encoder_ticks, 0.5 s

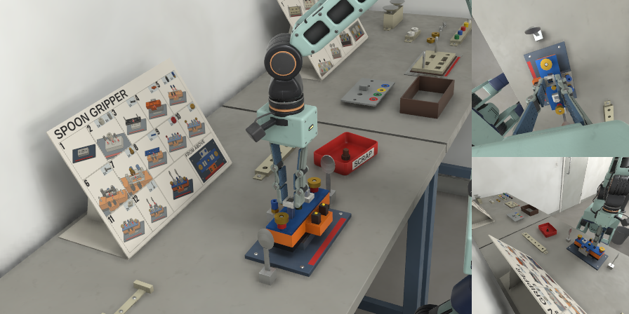R joints -18 14 -5 117 2 49 114, 426 94 126, 0 0 -100, 98 -22 0, 23. Torso joints 294. Base. Camera 122 1139 814, 32 -82 -48, -94 -32 -8
1847,2209,1992,3378,2069,2606,3351,23,294,0,0,2048

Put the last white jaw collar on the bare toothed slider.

1848,2222,1992,3385,2071,2586,3349,16,294,0,0,2048
